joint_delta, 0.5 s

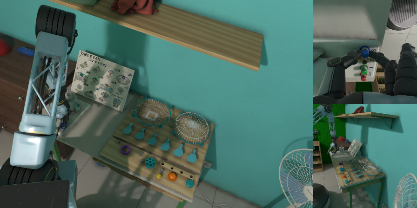R joints 16 44 20 123 -36 21 -115, 578 9 62, -4 3 -100, -84 54 4, 15, tips 0 -19 174, 30 108 170, 0 19 177, -30 95 176. Torso joints 569. Camera -314 -244 1151, 67 -22 -71, -18 -97 14

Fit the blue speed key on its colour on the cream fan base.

R498502497501497496502503t500499500i500501500m500501500r500500500
